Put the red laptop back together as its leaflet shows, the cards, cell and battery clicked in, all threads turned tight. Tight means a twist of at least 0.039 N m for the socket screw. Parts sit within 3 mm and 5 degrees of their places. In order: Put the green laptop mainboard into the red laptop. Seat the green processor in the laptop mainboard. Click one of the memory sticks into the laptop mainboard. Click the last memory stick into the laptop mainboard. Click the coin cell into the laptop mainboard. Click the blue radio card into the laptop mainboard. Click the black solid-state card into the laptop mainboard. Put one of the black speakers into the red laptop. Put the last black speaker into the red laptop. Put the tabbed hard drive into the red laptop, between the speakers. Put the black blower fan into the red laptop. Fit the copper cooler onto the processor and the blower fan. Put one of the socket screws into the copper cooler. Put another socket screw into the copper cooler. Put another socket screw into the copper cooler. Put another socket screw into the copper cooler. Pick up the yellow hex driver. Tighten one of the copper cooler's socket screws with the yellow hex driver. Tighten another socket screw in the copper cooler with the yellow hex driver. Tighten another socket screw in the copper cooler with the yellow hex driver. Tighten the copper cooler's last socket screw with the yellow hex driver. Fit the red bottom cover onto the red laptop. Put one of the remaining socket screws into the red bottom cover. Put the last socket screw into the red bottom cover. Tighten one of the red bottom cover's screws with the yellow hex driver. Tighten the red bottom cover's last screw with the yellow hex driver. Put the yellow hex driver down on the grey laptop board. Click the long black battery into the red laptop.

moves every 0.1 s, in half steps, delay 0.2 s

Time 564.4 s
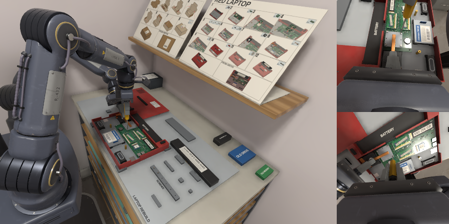C533 R463624426501600500518500402016e433529363 L456646446541570442419500442000e366561482

R500502498500470500500
hold
hold
hold
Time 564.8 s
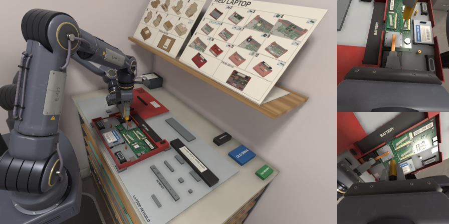C533 R463625426500600500527500404016e435529363 L456646446541570442419500442000e366561482

R500502496500542500500e479500510
R500502496500584500500
R498502496500606500500
R498502496500606500500
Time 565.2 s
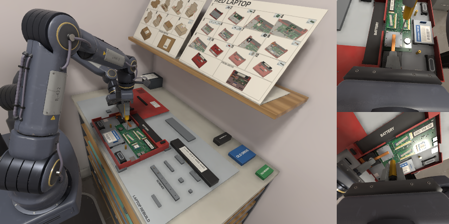C533 R463625426500600500508500400016e431529364 L456646446541570442419500442000e366561482

R498502496500606500500
R498502496500608500500
R498502496500610500500
R498502496500606500500
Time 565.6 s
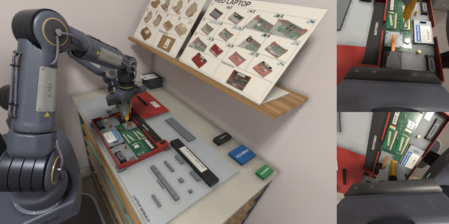C533 R463625425500600500438500422016e424530367 L456646446541570442419500442000e366561482

R498502496500606500500
R498502496500608500500
R498502498500610500500
R498502498500600500500e454524530
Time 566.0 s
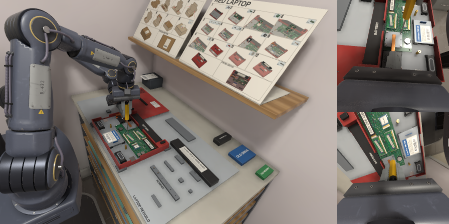C533 R463625425500600500401500486016e416532371 L456646446541570442419500442000e366561482

R498502498500566500500
hold
hold
hold
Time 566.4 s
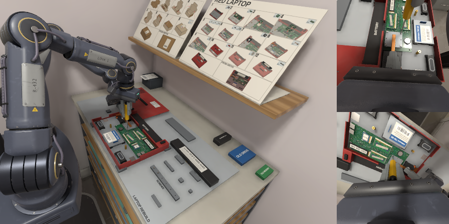C533 R462625425500600500409500541016e410535375 L456646446542570442419500442000e366561482

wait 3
R500500498500488500500
R500498498500476500500
R500490498500480500500
R500484496
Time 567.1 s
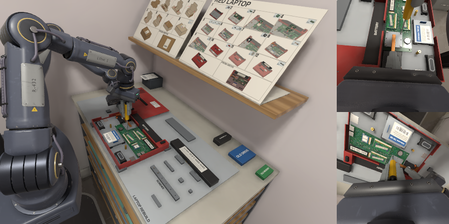C533 R462625425500600500407500536016e411535375 L456646446541570442419500442000e366561482

R500486496
hold
hold
hold
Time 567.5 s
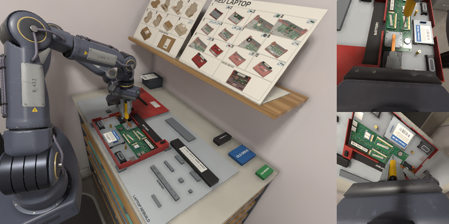C533 R463623425500600500405500531016e411534373 L456646446541570442419500442000e366561482

Le511488493
Le523472482
Le532464473
Le534464469
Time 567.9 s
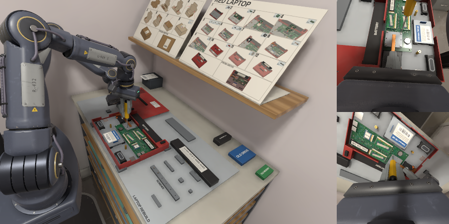C533 R462623425500600500405500531016e411534374 L456646446542570442419500442000e368559480

Le535464467
Le537466467
Le537470467
Le537472467
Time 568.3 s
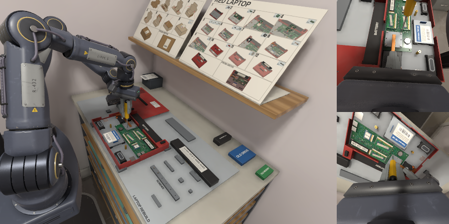C533 R463623425500600500405500531016e411534373 L456646446542570442419500442000e375551474

Le539474465
Le541476464
Le537480467
hold
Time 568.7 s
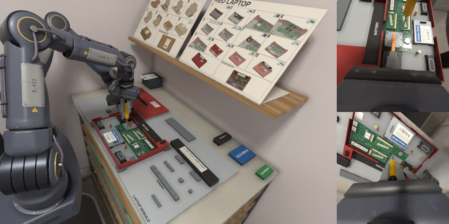C533 R463623425500600500405500531016e411534373 L456646446542570442419500442000e382545466

hold
hold
R500490500500480500500
R500484502500456500500
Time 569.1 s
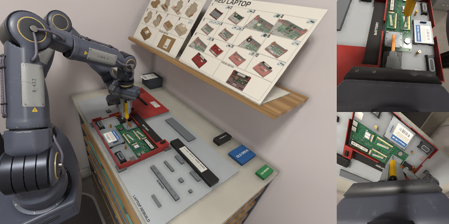C533 R462623425500600500405500531016e411534373 L456646446542570442419500442000e384544464

R501488506500424500500
R501496508500400500500
R501498510500386500500
R503498510502384500500
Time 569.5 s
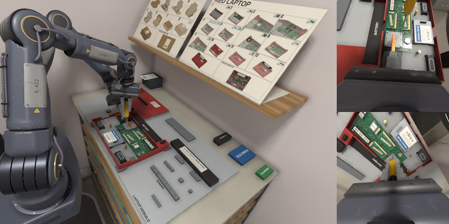C533 R463621427500600499402500482016e417532371 L456646446541570442419500442000e384544464

R503498510502384500500
R501498510500384500500
R501498510500382500500
R501498510500382500500
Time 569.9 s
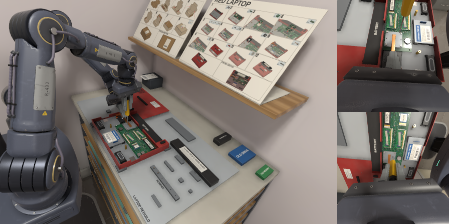C533 R463621429500600500447500415016e426530367 L456646446541570442419500442000e384544464

R501498510500384500500
R501498510500382500500
R503500510500382500500
R501500508500386500500e530506499
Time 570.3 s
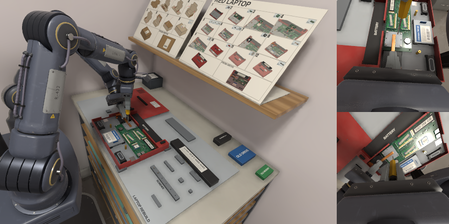C533 R463621432500600500529500404016e435530366 L456646446541570442419500442000e384544464

R501498510500384500500
R501498510500384500500
R503498510500382500500
R501498510500382500500
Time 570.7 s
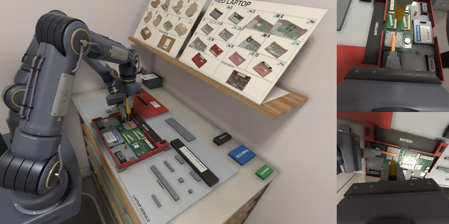C533 R464621434500600500590500457016e441532365 L456646446541570442419500442000e384544464

R501500510500384500500
R501500510500384500500
R501498510502384500500
R501498510502382500500
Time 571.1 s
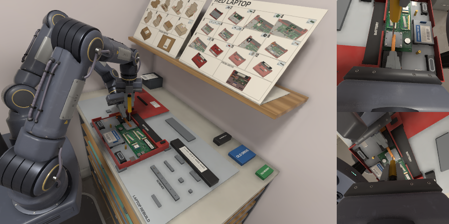C533 R464621437500600500592500538016e449534365 L456646446541570442419500442000e384544464

R503498510500384498500
R503500510500384498500
R501500510500384500500e524516504
R501498508500386500500
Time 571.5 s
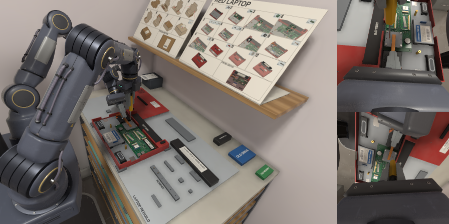C533 R465621439500600500532500595016e456537365 L456646446541570442419500442000e384544464

R501498508500394500500
R501500508500406500500
R501504506500432500500
R500506502500460500500
